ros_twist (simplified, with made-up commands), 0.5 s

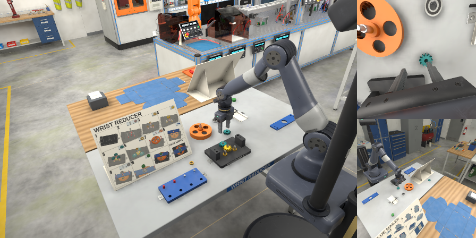R 507 115 52, -1 0 -100, 21 -98 0, 54. Base. Camera -291 805 834, 74 -38 -56, -51 -86 -8

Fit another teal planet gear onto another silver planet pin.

twist: {linear: {x: 0.011, y: -0.053, z: -0.003}, angular: {x: 0.01, y: -0.01, z: 0.10}}
gripper: {position: 0.054}
cmd_vel: {linear: {x: 0.000, y: 0.000}, angular: {z: 0.000}}
